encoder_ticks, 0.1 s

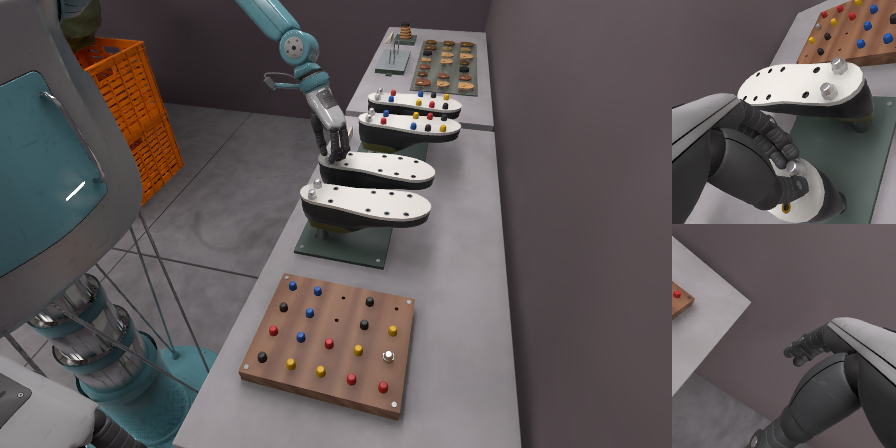R joints 29 35 -29 137 24 -107 46, 407 -197 240, 0 0 -100, 100 0 0, 96, tips 15 -12 123, 21 106 124, 4 106 125. L joints 34 94 -68 104 111 -19 -39, 358 458 125, -1 1 -100, -88 48 1, 19, tips 15 -30 124, 23 -64 125, 6 -64 125. Torso joints 401. Base. Camera 627 -218 586, -26 68 -68, 94 34 -1
2383,2443,1716,3606,2325,834,2572,96,15,-12,123,21,106,124,4,106,125,2430,3119,1278,3236,3315,1830,1604,19,15,-30,124,23,-64,125,6,-64,125,401,0,0,2048

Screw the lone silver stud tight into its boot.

2384,2443,1716,3606,2324,834,2572,96,15,-12,123,21,106,124,4,106,125,2391,3133,1298,3282,3035,1882,1964,18,15,-30,124,23,-64,125,6,-63,125,401,0,0,2048
